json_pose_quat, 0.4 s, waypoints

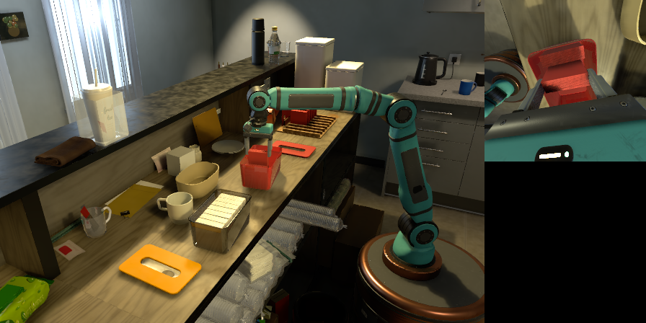R 694 368 144, 0 -1 -100, 99 17 0, 81. Base. Camera 90 1648 774, 42 -80 -43, -89 -46 -2
{"arm": {"position": [0.694, 0.368, 0.144], "rotation": [0.001, 0.644, 0.765, -0.003], "gripper": 0.081}, "base": [0.000, 0.000, 0.000]}

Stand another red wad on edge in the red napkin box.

{"arm": {"position": [0.694, 0.372, 0.097], "rotation": [0.002, 0.644, 0.765, -0.003], "gripper": 0.079}}
